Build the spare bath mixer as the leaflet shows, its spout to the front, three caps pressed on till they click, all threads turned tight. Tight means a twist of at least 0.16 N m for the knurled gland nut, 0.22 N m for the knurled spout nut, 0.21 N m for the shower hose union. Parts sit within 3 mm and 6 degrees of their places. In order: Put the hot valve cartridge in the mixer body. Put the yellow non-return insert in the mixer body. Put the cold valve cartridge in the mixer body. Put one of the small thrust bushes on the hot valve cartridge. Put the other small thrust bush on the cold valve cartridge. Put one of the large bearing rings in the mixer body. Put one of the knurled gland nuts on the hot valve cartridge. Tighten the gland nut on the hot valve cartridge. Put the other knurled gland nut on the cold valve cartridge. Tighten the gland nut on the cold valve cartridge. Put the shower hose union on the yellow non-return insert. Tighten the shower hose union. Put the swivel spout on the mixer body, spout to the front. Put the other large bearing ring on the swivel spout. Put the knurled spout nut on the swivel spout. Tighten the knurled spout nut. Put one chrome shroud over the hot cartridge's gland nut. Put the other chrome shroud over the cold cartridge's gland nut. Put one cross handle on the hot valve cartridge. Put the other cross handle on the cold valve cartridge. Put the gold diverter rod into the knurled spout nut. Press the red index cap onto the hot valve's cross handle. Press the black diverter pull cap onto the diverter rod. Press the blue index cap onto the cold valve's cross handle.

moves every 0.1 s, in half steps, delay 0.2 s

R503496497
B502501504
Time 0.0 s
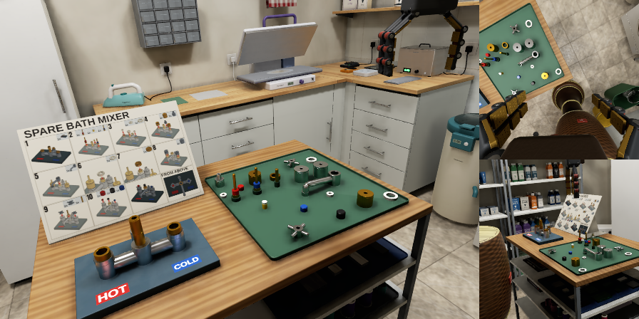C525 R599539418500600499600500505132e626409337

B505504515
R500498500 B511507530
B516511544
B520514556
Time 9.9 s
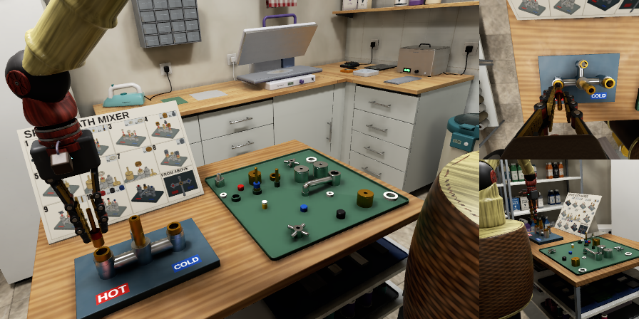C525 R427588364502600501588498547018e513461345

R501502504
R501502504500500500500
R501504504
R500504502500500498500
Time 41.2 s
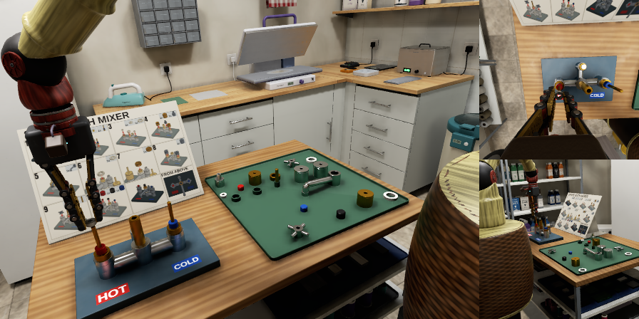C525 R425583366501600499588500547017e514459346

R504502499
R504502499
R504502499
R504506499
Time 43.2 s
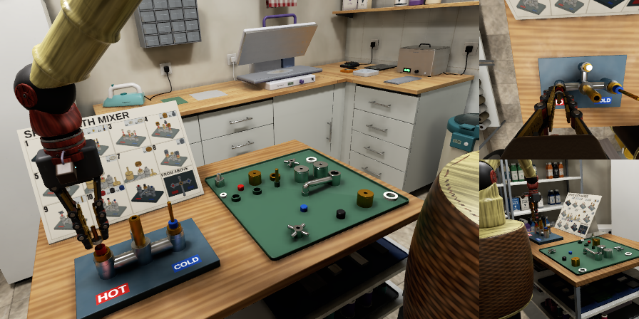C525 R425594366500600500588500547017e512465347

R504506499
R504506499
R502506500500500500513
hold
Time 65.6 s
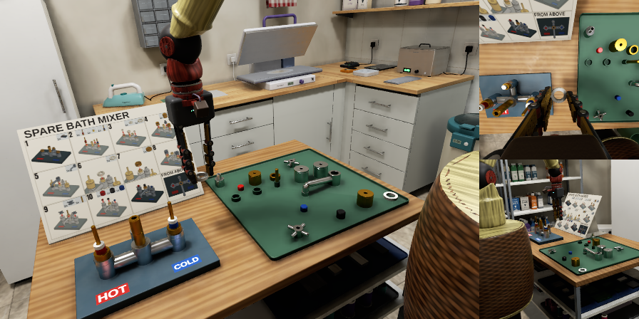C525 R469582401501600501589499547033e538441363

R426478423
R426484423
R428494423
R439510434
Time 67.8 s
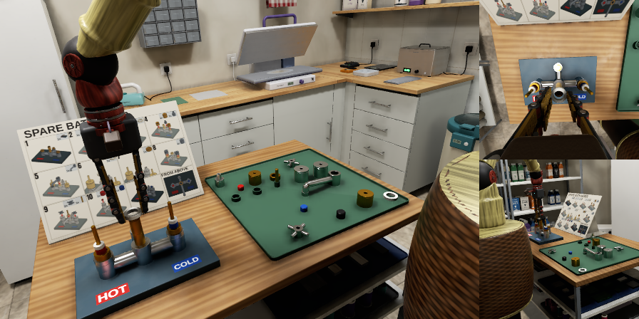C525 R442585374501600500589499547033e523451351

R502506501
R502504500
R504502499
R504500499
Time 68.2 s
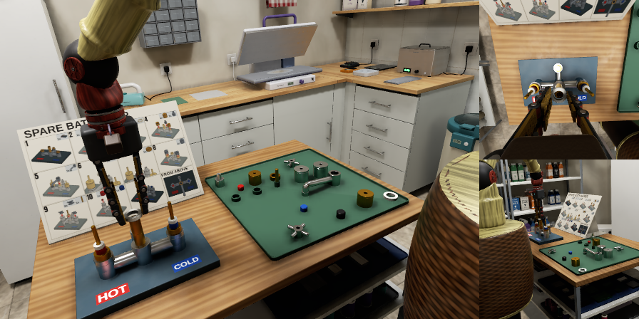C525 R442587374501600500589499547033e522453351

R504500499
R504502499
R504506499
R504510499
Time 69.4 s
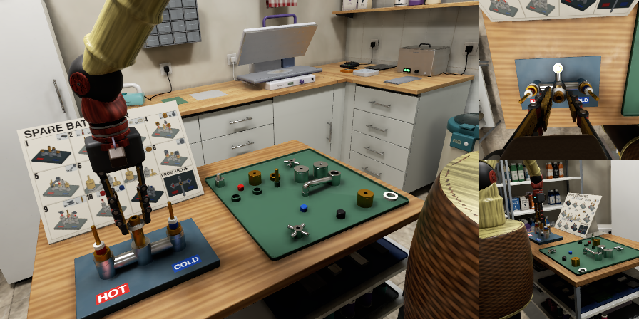C525 R442593374501600500589499547033e521456351

R504508499
R504506499
R502504500
R502504500
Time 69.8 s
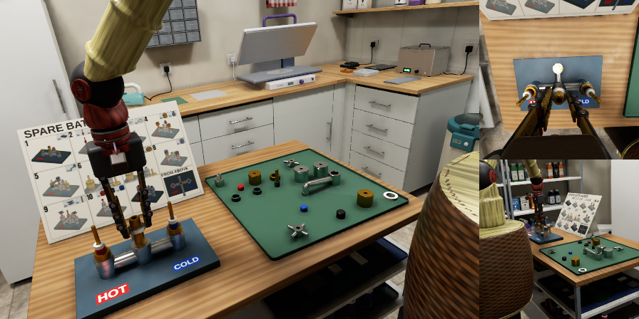C525 R442595374501600500589499547033e520457352

R504504499
R504504499
R504504499
R502506500
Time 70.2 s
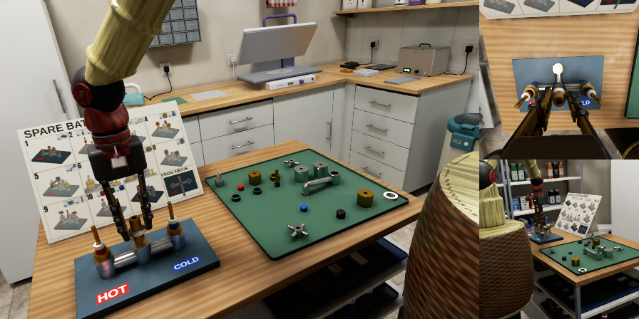C525 R442597374501600500589499547033e519458352

R502506500
R504508499
R502508500
R502510500
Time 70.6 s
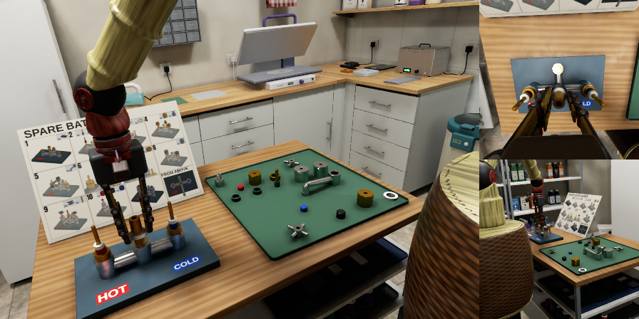C525 R442599374501600500589499546033e519459352

R502508500
R502508500
R502510500
R502510500
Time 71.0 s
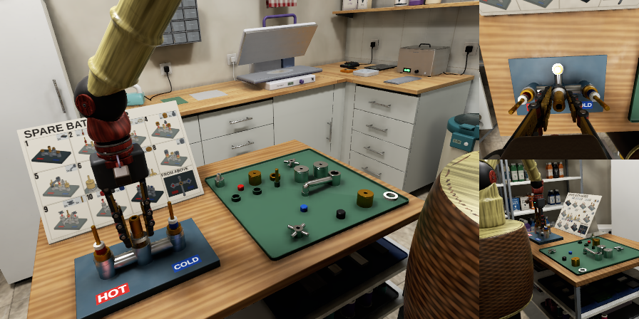C525 R442601374501600500589499546033e518461352

R502508500
R504504499500500500513
R504500499
hold
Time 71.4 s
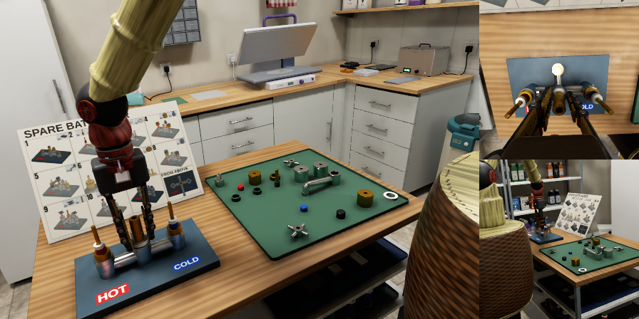C525 R442603374501600500589499546033e517462352

hold
hold
hold
hold
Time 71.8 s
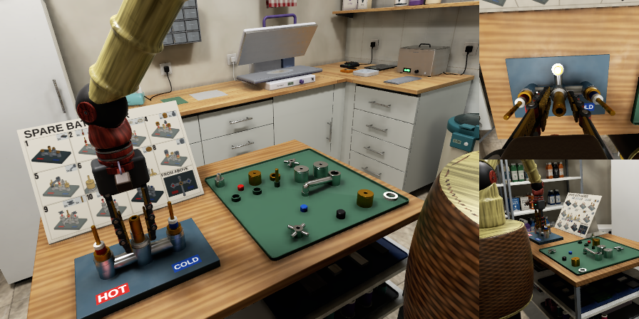C525 R442604374501600500589499547046e517462352

hold
hold
R502480500500500502506
R502460501
R507428504
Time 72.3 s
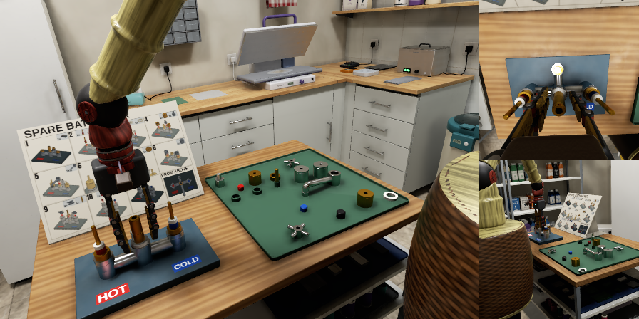C525 R442603374501600500589499547046e517462352

R513408509
R520400522
R534410537
R546436557
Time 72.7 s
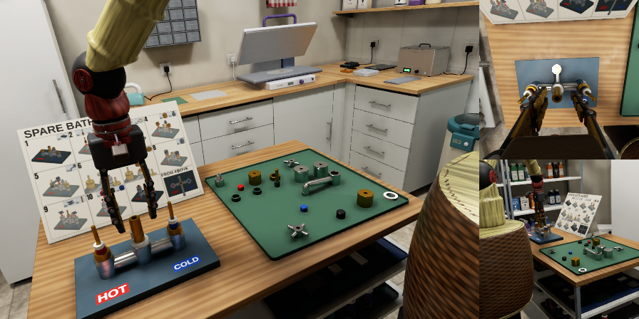C525 R444586377500600500589500547052e524451352

R557464573
R565496581
R568514585
R570526584
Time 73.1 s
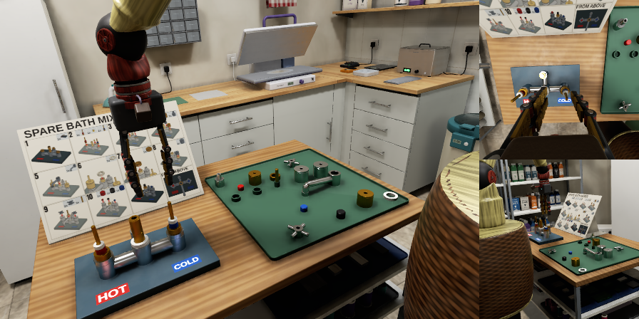C525 R455578391500600500589500546052e532444358

R567530583
R567530583
R567532583
R567532583
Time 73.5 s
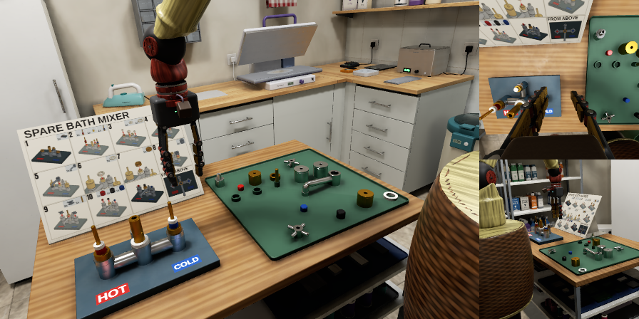C525 R469585408500600499588500547052e537445368

R567532583
R567530583
R565530583
R565530583
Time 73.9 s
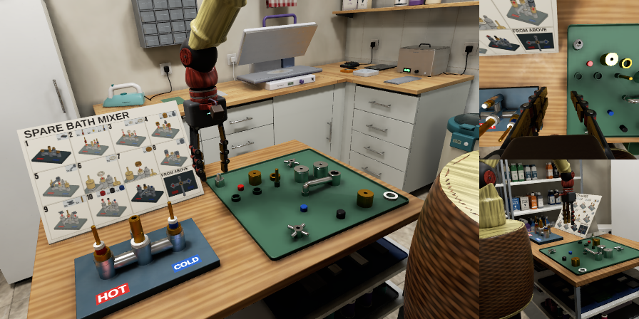C525 R482592425500600499589500547052e542448379

R567532583
R567532583
R564532579
R558530568
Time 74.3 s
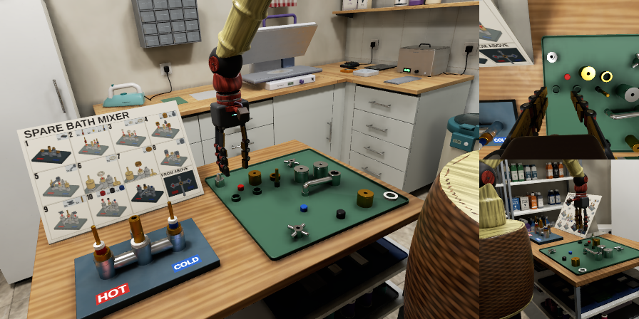C525 R496599443500600499589500547052e547454390

R547526559
R532520540
R522516522
R511506510
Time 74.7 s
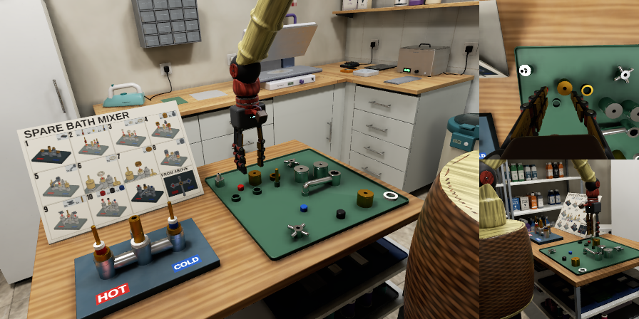C525 R506606455500600499588500547052e551459398

Re492504510
hold
hold
R502506500
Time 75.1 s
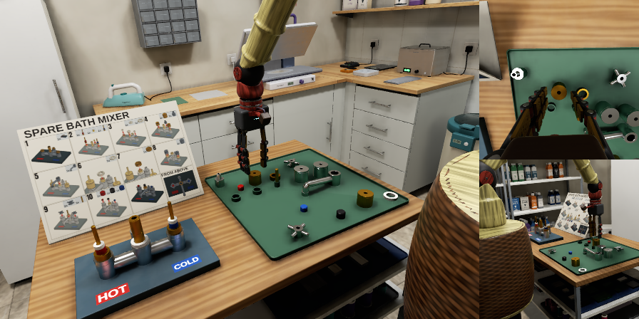C525 R507607457500600500588500547052e551460400

R504518501
R504528501
R502532501
R501526498
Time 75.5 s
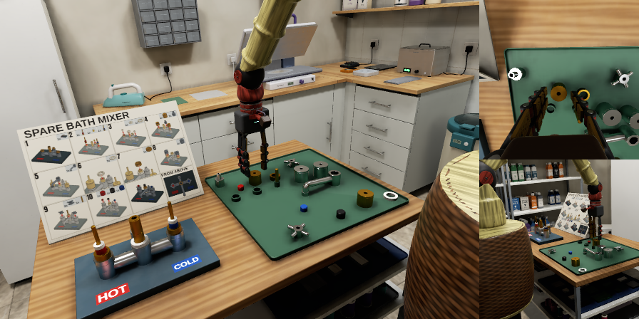C525 R507611457500600500589500547052e550463401

R501516498500500500473
R502506500
R504502499
hold
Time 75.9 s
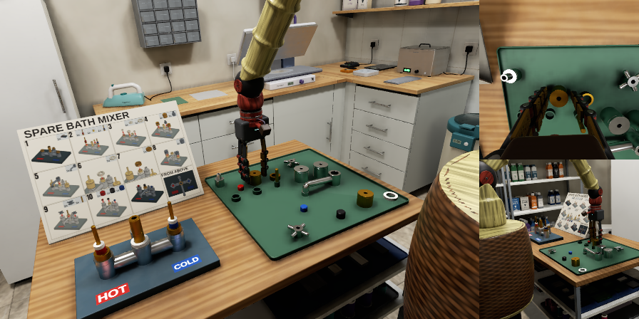C525 R507616457501600499589500547052e549466402

hold
hold
hold
hold
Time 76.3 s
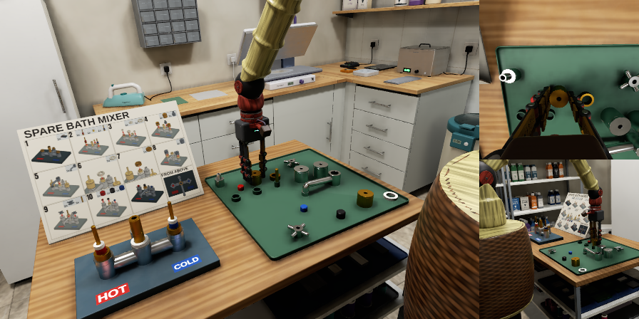C525 R507616457501600499589500547039e549466402

R502486500
R499474496
R488460482
R472456461
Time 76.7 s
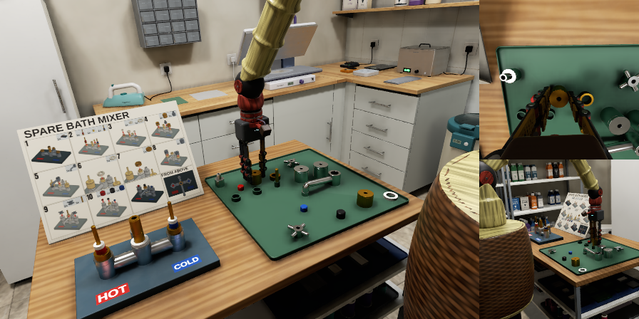C525 R506614457500600500589500547038e549465401

R453454441
R441456426
R435458419
R433460419
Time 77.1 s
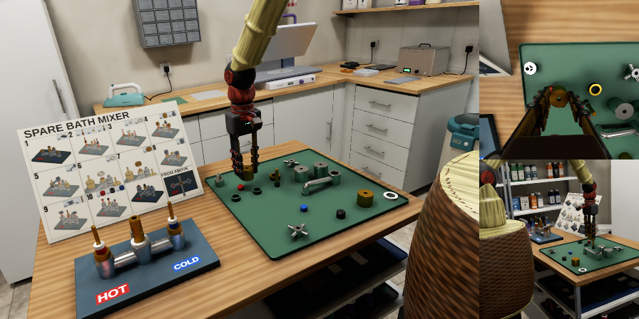C525 R497606446501600500589499547038e545458393

R433460419
R433462419
R431462420
R433464419
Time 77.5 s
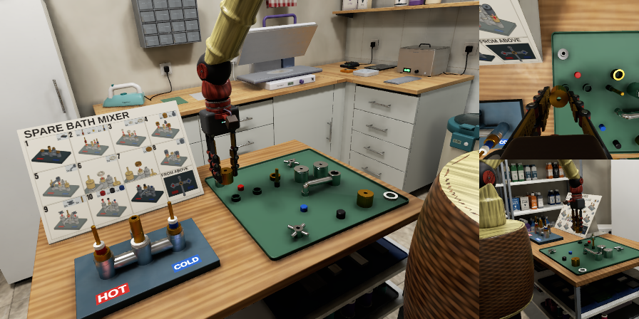C525 R482598429501600500589499546038e539453382

R433462419
R433462417
R431460418
R433462419
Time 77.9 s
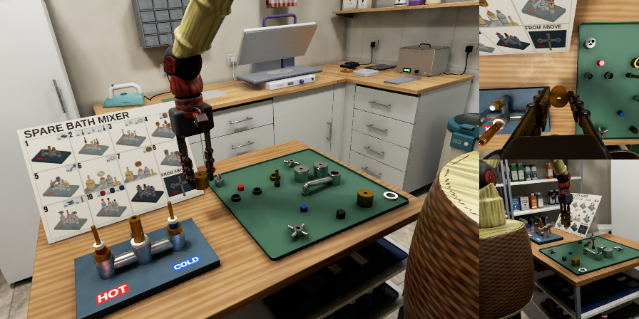C525 R467591412501600500589499547038e534450371

R433462419
R433462419
R433460419
R433462419
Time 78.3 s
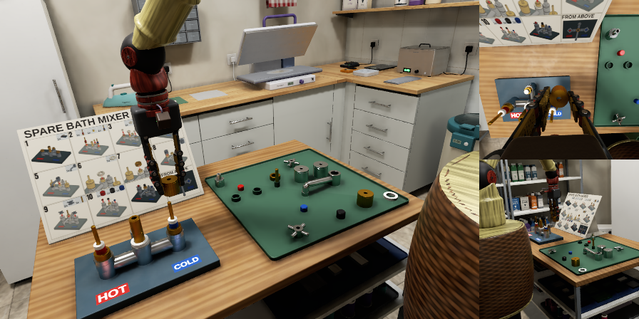C525 R452584396501600500589499547038e528449361

R435468417
R433470417
R433484419
R439502424
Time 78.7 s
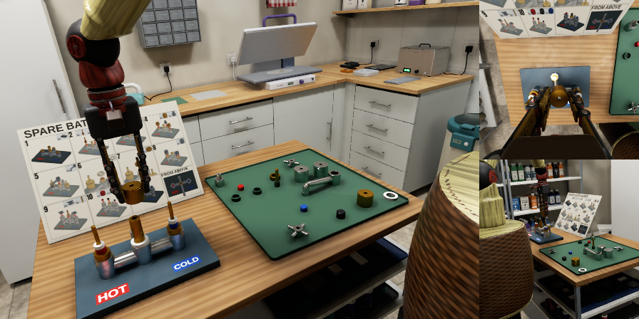C525 R437578379501600500589499546038e523451352

R453528441
R470542462
R487540480
R497528495
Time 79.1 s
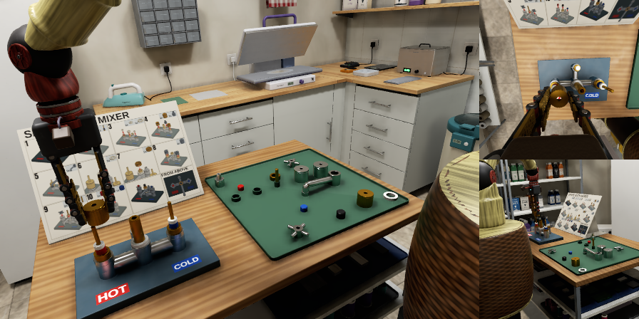C525 R426583366502600500589498547038e515459347

R504510499
hold
R504494499
hold
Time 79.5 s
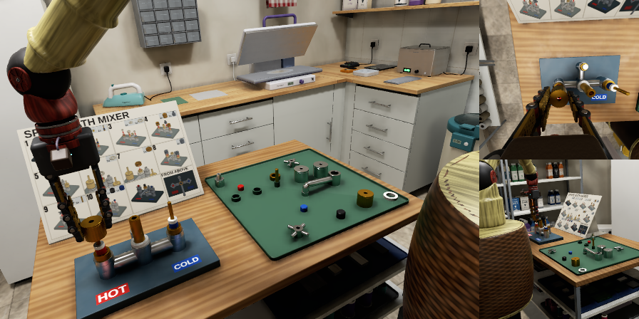C525 R426587366501600500589499546038e514462346

hold
R502498500
R504502499
R504504499
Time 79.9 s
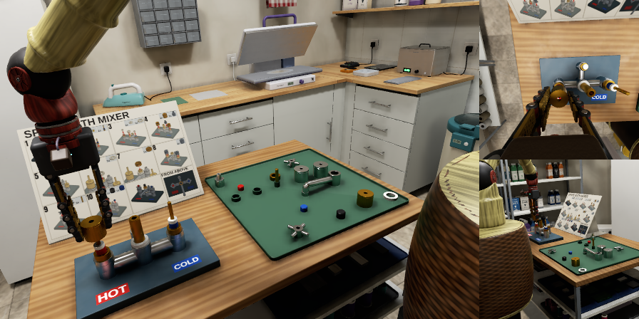C525 R425588365501600500589499547038e514462346

R504506499
R504504499
R504502499
R504500499
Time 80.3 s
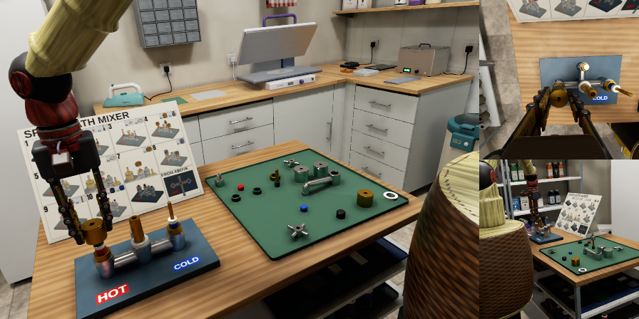C525 R425590365501600500589499547038e513463346

R504500499
R504502501
R504504501
R504506499
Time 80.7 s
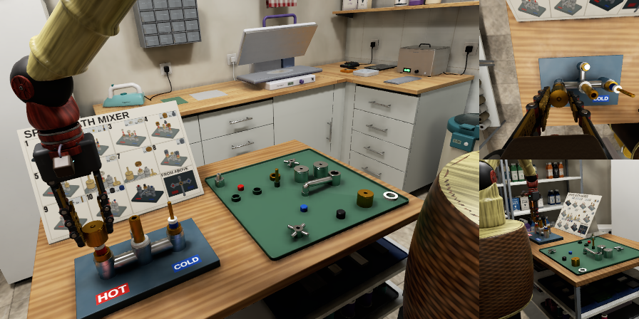C525 R425591365501600500589499547038e513464347

R502506500
R502506500
R504506499
R504506499
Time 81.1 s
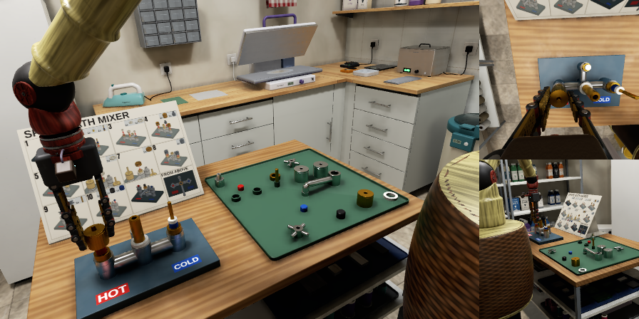C525 R425593366501600500589499547038e512465347

R504506499
R504506499
R504506499
R504504499
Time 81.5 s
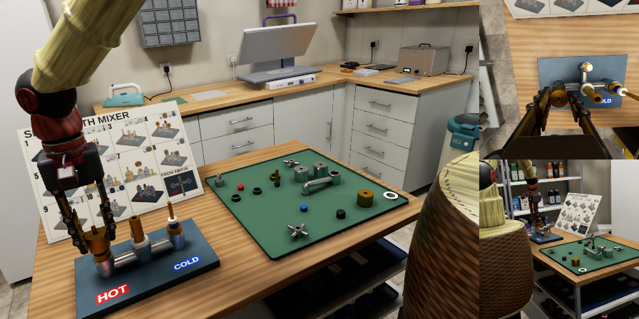C525 R425596366501600500589499547038e512467347

R504504499
R504502499
R504500499
R502498500
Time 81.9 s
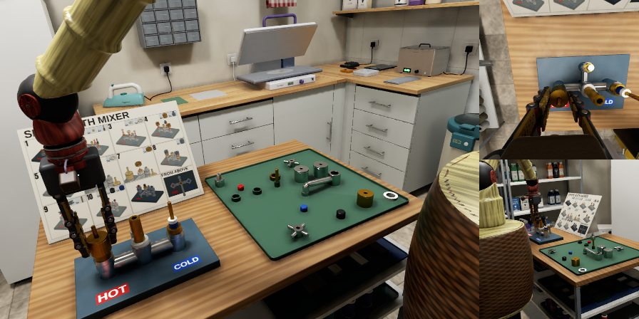C525 R426598365501600500589499547038e511468347

R502500500
R502502500
R504504499
R504502499
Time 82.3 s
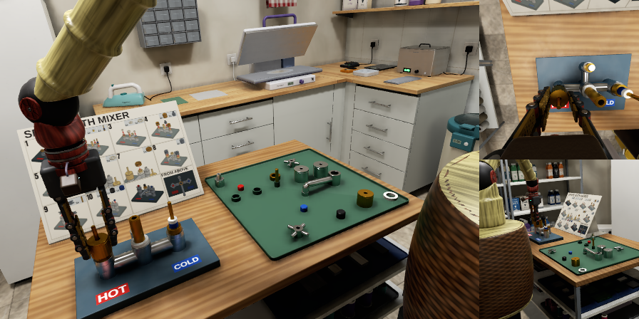C525 R425599366501600500589499547038e511469347

R504494499
hold
hold
hold
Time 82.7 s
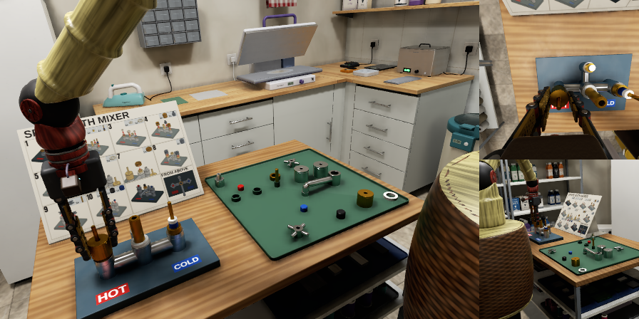C525 R426599366501600500589499547038e511469347

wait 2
R502494500500546502500
R502494500500590502500
R502494500500612502500
R502494500500612502500
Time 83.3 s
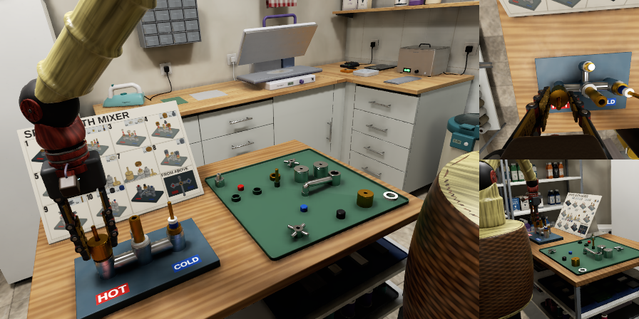C525 R426599365501600500596499527038e511469347

R502494500500612502500
R502494500500612502500
R502494501500612502500
R502494501500614502500
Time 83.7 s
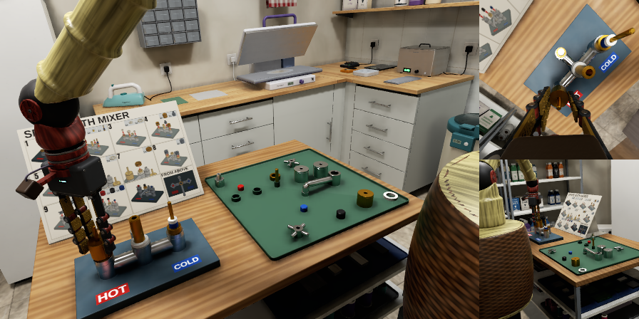C525 R425599365501600500586499449038e511469347

R502494501500614502500
R502496501500606500510
R502496501500572500509
R504496501500534500500
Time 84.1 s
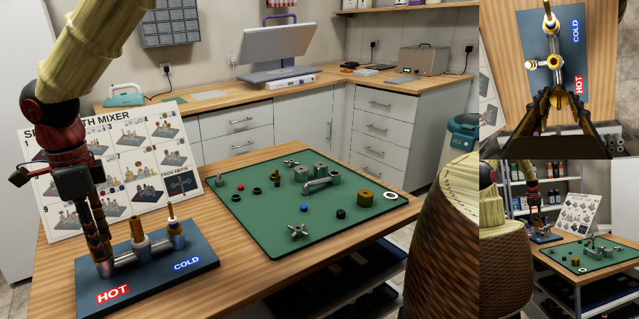C525 R425599366500600500521500402038e511469347

hold
hold
R504496499
hold
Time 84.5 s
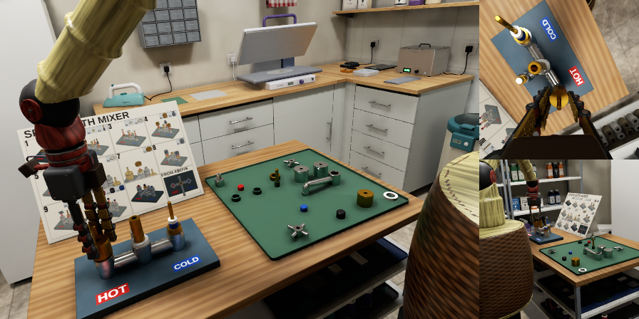C525 R425599366501600500497500400044e511469347

hold
hold
hold
R504496499500458500500
R504496499500414502500
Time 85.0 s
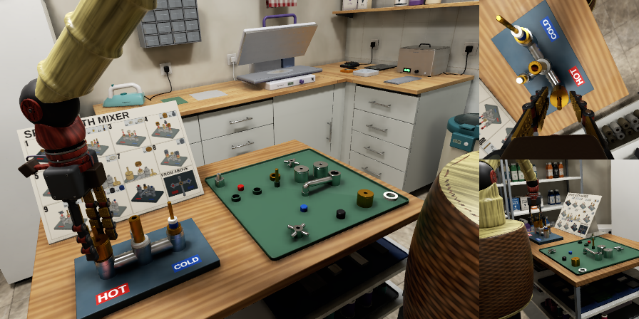C525 R425599366501600500498500400047e511469347

R504496499500392502500
R504496499500392500500
R504496499502392500500
R504496499500392500500
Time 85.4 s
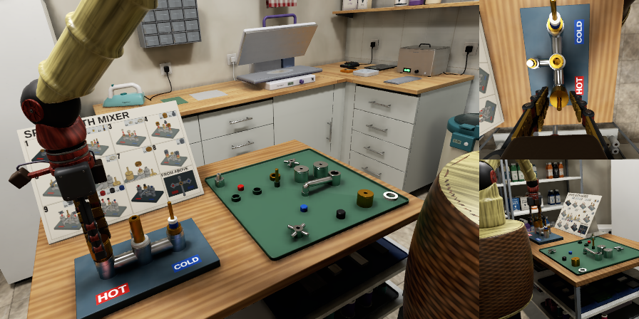C525 R425599366500600500562500421047e511469347

R504496499500392500500
R504496501500392500500
R504496499500392500500
R504494499500392500500
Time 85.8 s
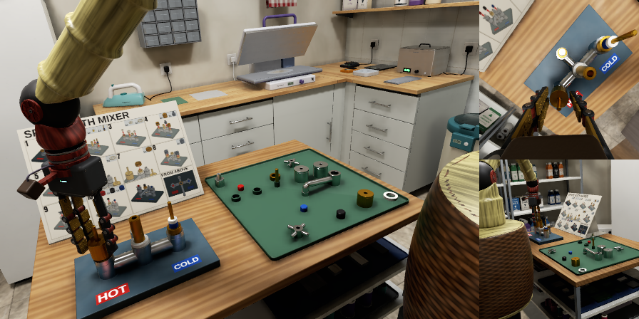C525 R425599366501600500599499488047e511469347

R504496499500392500500
R504496499500392500500
R504496499500392500500
R504496499500392502500
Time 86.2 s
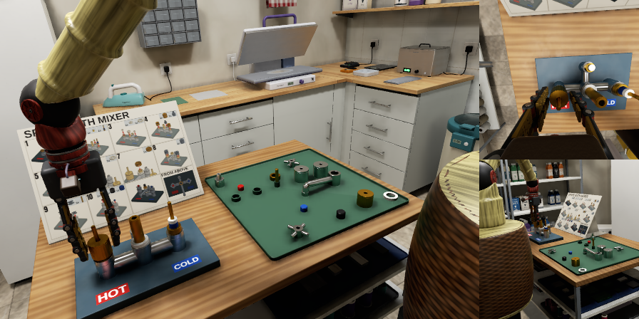C525 R426599366501600500579500562047e511469347

R504496499500392502500
R504496499500392500500
R502496500500392500500
R502496501500392500500
